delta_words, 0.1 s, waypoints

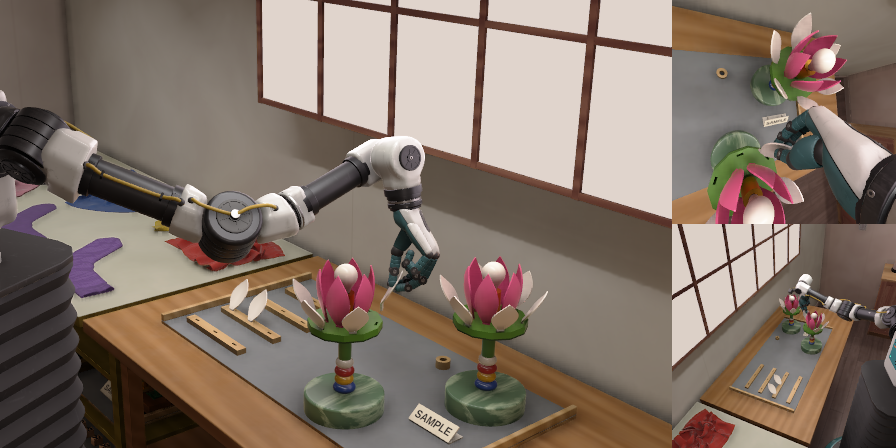R 116 656 1569, -46 88 -10, 88 44 -15, 0, tips 15 40 125, 24 53 125, 6 53 125, -10 41 61, -22 40 55. Base. Camera 915, 0 33 94, 100 -1 0

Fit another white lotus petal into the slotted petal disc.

R left 4 down 5 near 21 tipnear 1 cw 3 tipleft 2t500506498i499498499m500497499r500499501l500500500 B500499500
